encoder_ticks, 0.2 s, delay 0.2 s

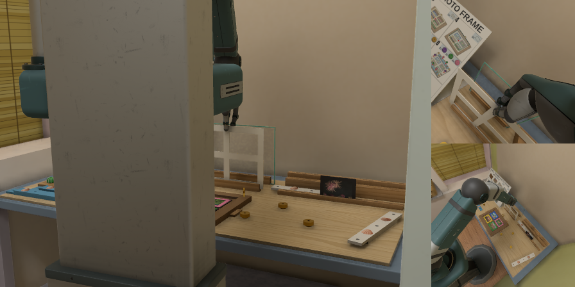R joints -11 59 85 -1 10, 714 147 1007, 0 11 -99, 100 5 0, 0, tips 17 37 125, 24 49 125, 4 48 123. Torso joints 847. Base. Camera -751 -404 1259, 91 37 -19, 37 -93 -1
1924,2716,3010,2039,2165,0,17,37,125,24,49,125,4,48,123,847,0,0,2048

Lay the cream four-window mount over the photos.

1895,2581,3143,2134,2232,0,18,63,113,20,38,120,4,47,123,847,0,0,2048
